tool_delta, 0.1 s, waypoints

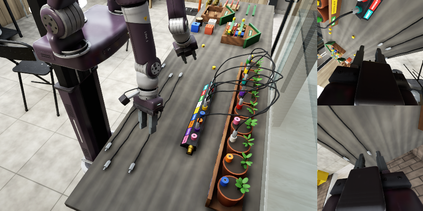R -40 597 519, -3 96 -27, 74 -16 -65, 36. L 143 564 915, 31 88 37, -92 37 -12, 36. Base. Camera 742, 0 69 73, 100 0 0

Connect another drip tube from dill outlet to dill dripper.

R474489532497472480500 L478534544496483530500 B500500500
